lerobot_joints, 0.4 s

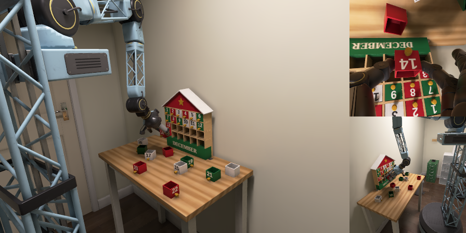R joints -16 74 -2 120 11 -56 -71, 664 94 155, 68 -1 -73, 16 98 14, 46, tips 0 -36 176, 30 95 176, 0 32 177, -30 95 176. Torso joints 859. Camera -294 -697 562, 78 57 -25, 57 -82 -7
{"j1.pos": -15.6, "j2.pos": 73.9, "j3.pos": -2.3, "j4.pos": 119.6, "j5.pos": 10.9, "j6.pos": -55.8, "j7.pos": -71.1, "grip.pos": 30, "thumb_x.pos": 0.0, "thumb_y.pos": -36.4, "thumb_z.pos": 175.6, "index_x.pos": 30.3, "index_y.pos": 94.5, "index_z.pos": 176.0, "middle_x.pos": 0.0, "middle_y.pos": 32.5, "middle_z.pos": 177.4, "ring_x.pos": -30.3, "ring_y.pos": 94.9, "ring_z.pos": 176.5, "t1.pos": 858.8}

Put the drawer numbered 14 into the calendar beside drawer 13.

{"j1.pos": -11.6, "j2.pos": 73.5, "j3.pos": -5.0, "j4.pos": 114.5, "j5.pos": -8.1, "j6.pos": -52.4, "j7.pos": -72.8, "grip.pos": 20, "thumb_x.pos": 0.0, "thumb_y.pos": -23.2, "thumb_z.pos": 172.6, "index_x.pos": 30.3, "index_y.pos": 94.5, "index_z.pos": 176.0, "middle_x.pos": 0.0, "middle_y.pos": 14.4, "middle_z.pos": 172.4, "ring_x.pos": -30.3, "ring_y.pos": 94.9, "ring_z.pos": 176.5, "t1.pos": 857.8}
